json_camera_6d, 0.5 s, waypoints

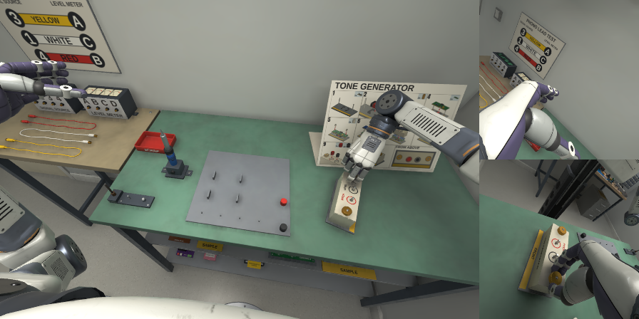R 366 50 634, 0 65 76, -64 58 -50, 19, tips 15 28 124, 24 62 126, 6 64 125, -10 40 66, -21 39 60. L -335 -156 393, 67 -29 68, 69 59 -42, 96, tips 15 12 123, 21 -106 124, 4 -106 125, -13 -107 122, -28 -104 102. Base. Camera 1446, 0 -65 -76
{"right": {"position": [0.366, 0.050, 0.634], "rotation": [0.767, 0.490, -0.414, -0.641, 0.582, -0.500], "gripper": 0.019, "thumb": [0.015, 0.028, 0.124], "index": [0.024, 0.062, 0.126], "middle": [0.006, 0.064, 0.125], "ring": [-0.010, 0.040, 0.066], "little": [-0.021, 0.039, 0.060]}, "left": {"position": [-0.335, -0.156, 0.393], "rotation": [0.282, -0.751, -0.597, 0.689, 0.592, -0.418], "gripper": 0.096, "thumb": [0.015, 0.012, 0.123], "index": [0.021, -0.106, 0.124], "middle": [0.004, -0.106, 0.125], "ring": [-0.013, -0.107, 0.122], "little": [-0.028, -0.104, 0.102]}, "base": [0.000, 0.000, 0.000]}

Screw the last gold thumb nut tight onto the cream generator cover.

{"right": {"position": [0.366, 0.050, 0.635], "rotation": [0.326, 0.725, -0.606, -0.945, 0.250, -0.209], "gripper": 0.002, "thumb": [0.016, 0.045, 0.119], "index": [0.023, 0.055, 0.123], "middle": [0.006, 0.055, 0.122], "ring": [-0.010, 0.040, 0.061], "little": [-0.020, 0.040, 0.054]}, "left": {"position": [-0.335, -0.156, 0.393], "rotation": [0.283, -0.751, -0.597, 0.689, 0.592, -0.418], "gripper": 0.096, "thumb": [0.015, 0.012, 0.123], "index": [0.021, -0.106, 0.124], "middle": [0.004, -0.106, 0.125], "ring": [-0.013, -0.107, 0.122], "little": [-0.028, -0.104, 0.102]}, "base": [0.000, 0.000, 0.000]}
